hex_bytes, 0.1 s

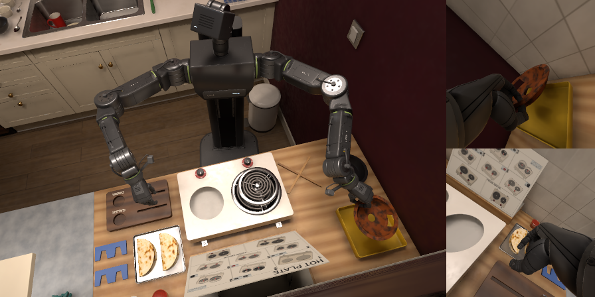R -313 967 353, 18 98 13, 24 9 -97, 14, tips 13 21 104, 13 58 105, 5 37 63, -8 34 56, -18 33 50. L 442 993 317, 21 97 -14, -81 25 53, 0, tips 14 -31 90, 16 -42 92, 5 -38 53, -8 -35 47, -18 -35 43. Base. Camera 2030, -5 87 50, 100 6 0

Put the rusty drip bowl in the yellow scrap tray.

800800800800800800D5D8008008008008008008008008008008008008008008007FE7B28C17FC7E47B9FFE800800800800800800800800800800800800800800800800800800
